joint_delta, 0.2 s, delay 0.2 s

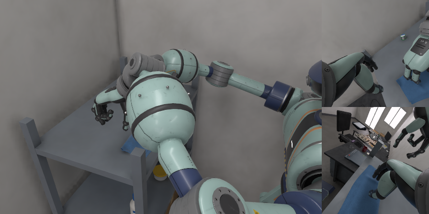R joints 100 12 -76 65 113 -78 -34, 576 61 423, 0 0 -100, -1 100 0, 39, tips 15 20 124, 24 74 126, 6 74 125, -10 40 66. L joints 121 42 -89 91 -96 83 -133, 606 194 523, 5 -1 -100, -100 5 -5, 53, tips 15 -13 125, 24 -80 125, 6 -81 125, -10 -40 66. Torso joints 482. Camera 284 659 911, 31 -79 -52, -93 -37 0

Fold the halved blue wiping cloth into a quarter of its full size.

R483513481525498528498501t500499500i500500500m500500500r500500500 L499500500499500499499501t500500500m500500500r500500500 T501
